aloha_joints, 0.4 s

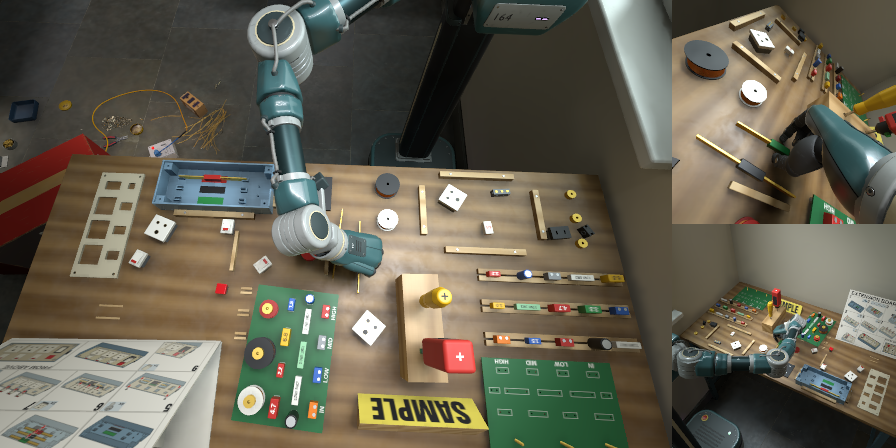R joints 73 56 -82 70 120 -74 -84, 560 -276 17, 1 0 -100, 0 100 0, 10, tips 15 29 125, 15 65 126, 6 44 74, -10 40 66, -21 39 59. Torso joints 644. Base. Camera 715 -321 667, -33 -1 -95, -6 100 1
[1.271, 0.975, -1.425, 1.226, 2.094, -1.288, -1.469, 0.11, 0.015, 0.029, 0.125, 0.015, 0.065, 0.126, 0.006, 0.044, 0.074, -0.010, 0.040, 0.066, -0.021, 0.039, 0.059, 0.644, 0.000, 0.000, 0.000]

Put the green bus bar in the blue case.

[1.277, 0.975, -1.439, 1.226, 2.101, -1.281, -1.474, 0.02, 0.014, 0.036, 0.125, 0.015, 0.057, 0.126, 0.006, 0.044, 0.074, -0.010, 0.040, 0.065, -0.021, 0.039, 0.059, 0.644, 0.000, 0.000, 0.000]
